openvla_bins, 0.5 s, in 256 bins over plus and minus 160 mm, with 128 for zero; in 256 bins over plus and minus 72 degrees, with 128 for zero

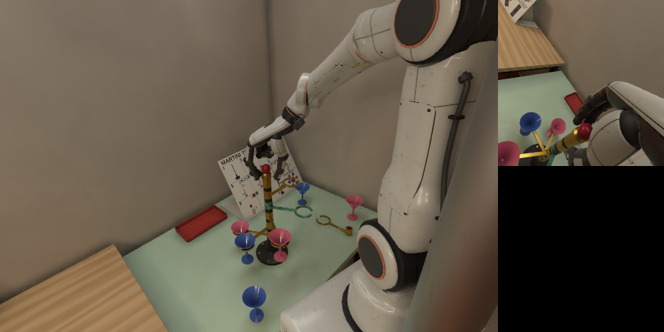R 59 25 847, 9 88 46, -94 -8 34, 42, tips 21 35 176, 34 98 178, 9 98 178, -14 57 93, -30 56 85. Base. Camera 790, -9 -87 -48

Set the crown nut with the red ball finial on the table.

128 128 127 132 169 150 79 128 128 128 128 128 128 128 128 128 128 128 128 128 128 128 128 128 128
